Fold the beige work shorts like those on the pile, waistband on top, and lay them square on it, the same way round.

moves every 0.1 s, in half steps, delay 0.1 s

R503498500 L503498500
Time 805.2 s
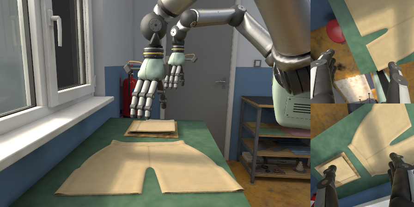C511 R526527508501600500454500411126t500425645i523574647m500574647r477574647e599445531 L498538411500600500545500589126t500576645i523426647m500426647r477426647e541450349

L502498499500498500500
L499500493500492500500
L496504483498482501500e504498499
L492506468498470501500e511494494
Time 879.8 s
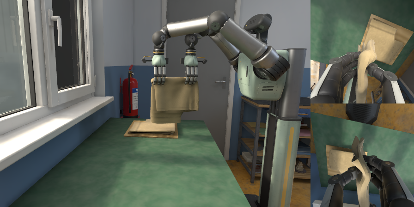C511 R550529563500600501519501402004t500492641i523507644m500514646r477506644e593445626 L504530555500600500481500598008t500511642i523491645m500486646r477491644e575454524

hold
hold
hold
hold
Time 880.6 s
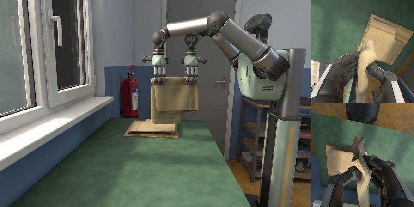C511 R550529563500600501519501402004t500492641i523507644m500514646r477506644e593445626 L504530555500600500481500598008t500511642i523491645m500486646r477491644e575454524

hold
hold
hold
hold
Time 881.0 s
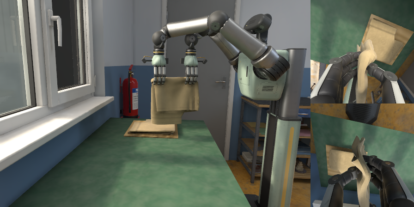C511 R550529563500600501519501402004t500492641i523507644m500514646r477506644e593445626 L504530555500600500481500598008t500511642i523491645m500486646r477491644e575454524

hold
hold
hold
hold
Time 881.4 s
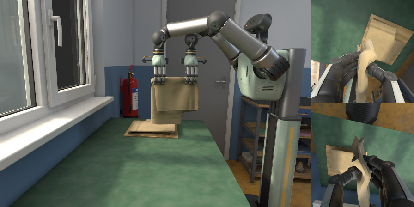C511 R550529563500600501519501402004t500492641i523507644m500514646r477506644e593445626 L504530555500600500481500598008t500511642i523491645m500486646r477491644e575454524

hold
hold
hold
hold
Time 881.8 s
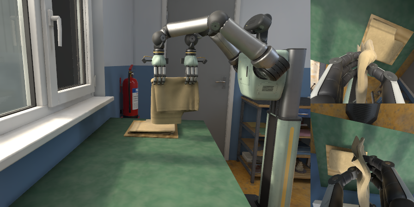C511 R550529563500600501519501402004t500492641i523507644m500514646r477506644e593445626 L504530555500600499481500598008t500511642i523491645m500486646r477491644e575454524

hold
hold
hold
hold
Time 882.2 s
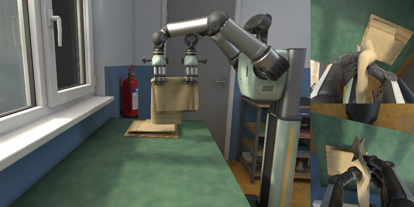C511 R550529563500600501519501402004t500492641i523507644m500514646r477506644e593445626 L504530555500600500481500598008t500511642i523491645m500486646r477491644e575454524

hold
hold
hold
hold
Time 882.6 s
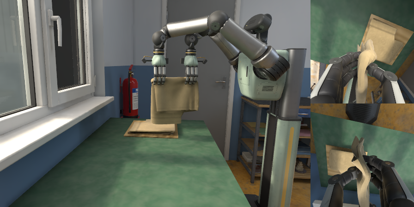C511 R550529563500600501519501402004t500492641i523507644m500514646r477506644e593445626 L504530555500600500481500598008t500511642i523491645m500486646r477491644e575454524

hold
hold
hold
hold
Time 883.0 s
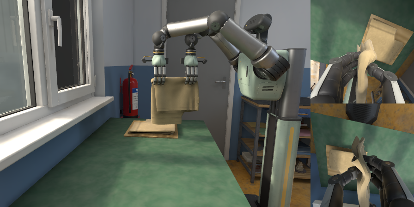C511 R550529563500600501519501402004t500492641i523507644m500514646r477506644e593445626 L504530555500600500481500598008t500511642i523491645m500486646r477491644e575454524

hold
hold
hold
hold
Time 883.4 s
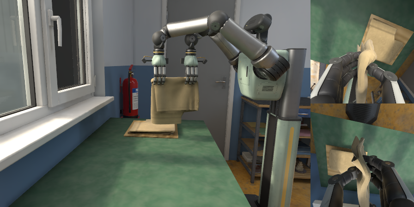C511 R550529563500600501519501402004t500492641i523507644m500514646r477506644e593445626 L504530555500600500481500598008t500511642i523491645m500486646r477491644e575454524

hold
hold
hold
hold
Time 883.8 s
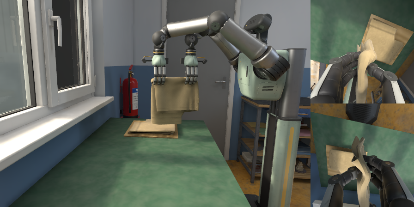C511 R550529563500600501519501402004t500492641i523507644m500514646r477506644e593445626 L504530555500600499481500598008t500511642i523491645m500486646r477491644e575454524

hold
hold
hold
hold
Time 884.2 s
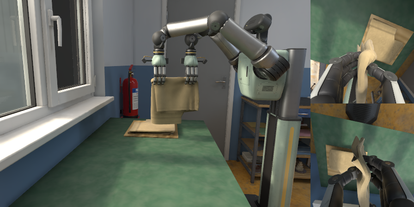C511 R550529563500600501519501402004t500492641i523507644m500514646r477506644e593445626 L504530555500600500481500598008t500511642i523491645m500486646r477491644e575454524

hold
hold
hold
hold
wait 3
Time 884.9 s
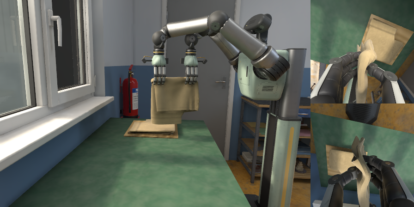C511 R550529563500600501519501402004t500492641i523507644m500514646r477506644e593445626 L504530555500600500481500598008t500511642i523491645m500486646r477491644e575454524

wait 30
R498498510498496501500 L502496499500496500500
R494496518498490501500 L497496497501492502500
R490496523500488500500 L494496499503488500500
R488496523501488502500 L494496502503488500500
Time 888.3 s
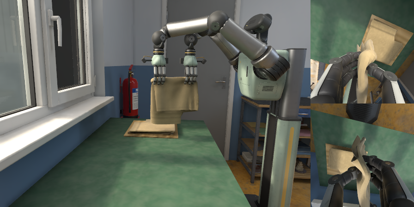C511 R549529565500600500524500403004t500492641i523507644m500514646r477506644e593445628 L503530554500600500477500597007t500511642i523491645m500486646r477491644e575454524

R486496524501488502500 L491498502501486502500
R485496525503486500500 L491498502501486502500
R481496528503484500500 L490498503503484500500
R478498530504482502500 L488496504504482502500
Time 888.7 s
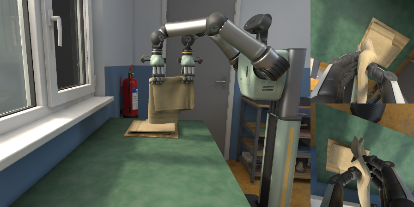C511 R544528570500600502534502406004t500492641i523506644m500514646r477506644e593444630 L500530555499600502467498594007t500511642i523491645m500486646r477491644e574456526

R472498535505480503500 L485498504504480502500
R470498540505478503500 L484498505505478503500i500511495
R466498543505478503500 L482498507505476503500e493512511
R460496545507476505500 L479498506507474505500
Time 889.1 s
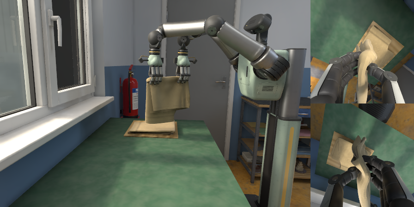C511 R537528578497600505548505412004t500492641i523507644m500514646r477506644e594443630 L496530556497600505452494588007t500511642i523492645m500486646r477491644e572459527

R457496545508474507500 L479498509507474505500
R455498546509474505500 L478498508507474505500
R451498547508474507500 L478498510508472507500
R448498547508472507500 L478498510506472508500
